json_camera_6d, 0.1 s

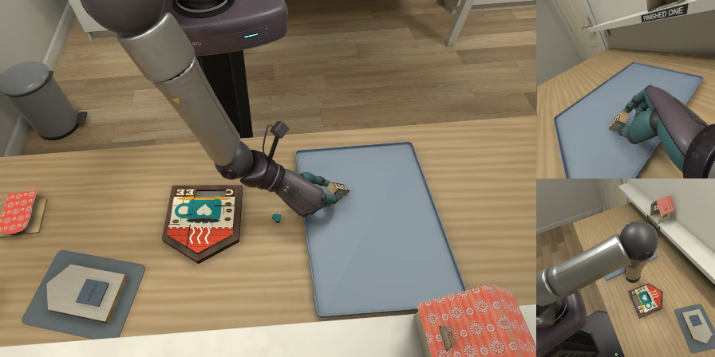R 142 24 811, 68 -3 73, 55 68 -48, 9, tips 15 31 124, 15 64 125, 7 45 63, -10 43 56, -22 42 50. Base. Camera 750, -4 -55 -83
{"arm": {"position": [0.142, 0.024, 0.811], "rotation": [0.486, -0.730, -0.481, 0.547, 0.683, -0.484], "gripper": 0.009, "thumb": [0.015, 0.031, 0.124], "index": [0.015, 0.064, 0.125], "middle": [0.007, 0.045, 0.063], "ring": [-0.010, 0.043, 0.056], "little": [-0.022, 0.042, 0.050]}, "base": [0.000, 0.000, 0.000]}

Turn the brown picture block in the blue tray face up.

{"arm": {"position": [0.137, 0.030, 0.813], "rotation": [0.519, -0.729, -0.446, 0.547, 0.684, -0.482], "gripper": 0.000, "thumb": [0.015, 0.039, 0.121], "index": [0.016, 0.055, 0.123], "middle": [0.007, 0.045, 0.063], "ring": [-0.010, 0.043, 0.056], "little": [-0.022, 0.042, 0.050]}, "base": [0.000, 0.000, 0.000]}
